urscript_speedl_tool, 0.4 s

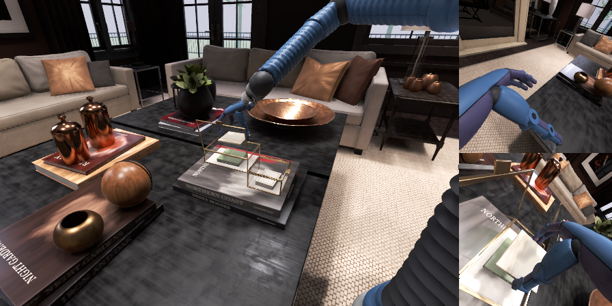R 17 394 854, 0 100 -1, -90 1 44, 95, tips 16 -15 141, 24 94 142, 6 94 142, -9 35 58. L 67 272 88, -34 58 74, 85 -14 51, 116, tips 15 27 139, 23 -111 142, 6 -111 142, -11 -111 137. Camera 1020, 0 48 87, 100 0 0

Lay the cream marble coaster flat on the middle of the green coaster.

speedl(in_tool([0.000, 0.000, 0.027, 0.00, 0.00, 0.00]), a=5) # right
rq_move(80) # right
set_thumb([0.000, 0.000, 0.000]) # right
set_index([0.000, 0.000, 0.000]) # right
set_middle([0.000, 0.000, 0.000]) # right
set_ring([0.000, 0.000, 0.000]) # right
speedl(in_tool([-0.001, 0.000, -0.001, 0.00, 0.00, 0.00]), a=5) # left
rq_move(0) # left
set_thumb([0.000, 0.000, 0.000]) # left
set_index([0.000, 0.000, 0.000]) # left
set_middle([0.000, 0.000, 0.000]) # left
set_ring([0.000, 0.000, 0.000]) # left
